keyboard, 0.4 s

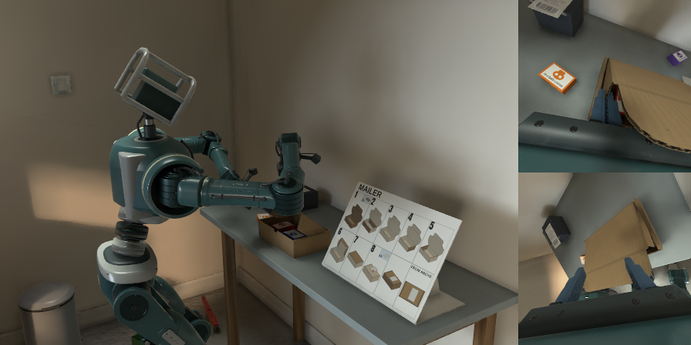R 94 576 1749, 5 86 51, 17 50 -85, 71. L 11 707 1877, 64 68 37, 54 -5 -84, 2. Base. Camera 811, -1 29 96, 100 3 0

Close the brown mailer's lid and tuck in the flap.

R> a23 f5 w44 i4 e1 j12 z38 L> x2
